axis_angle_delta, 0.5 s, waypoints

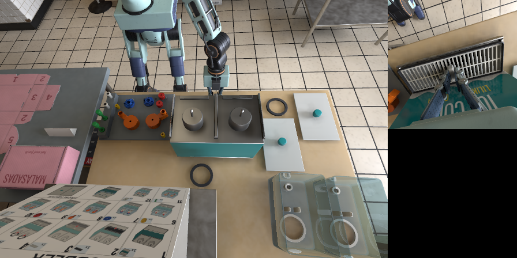R 446 360 63, 13 0 -99, 1 100 0, 13. Base. Camera 905 336 780, -41 -8 -91, -4 100 -7

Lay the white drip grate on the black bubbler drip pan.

position: 0.0 -0.1 -0.2; rotation: -0.99 -0.13 0.03 0.4; gripper: 2.6
base: 0.0 0.0 0.0
